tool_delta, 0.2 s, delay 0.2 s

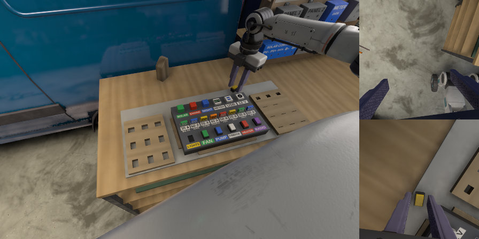R 239 471 527, 0 100 0, 61 0 -80, 34. L -484 230 -14, 0 100 0, 77 0 64, 128. Base. Head -28 53. Camera 506, 0 80 59, 100 0 0

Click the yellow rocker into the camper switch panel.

R500500502500500500466 L500500500 B500500500 E500500
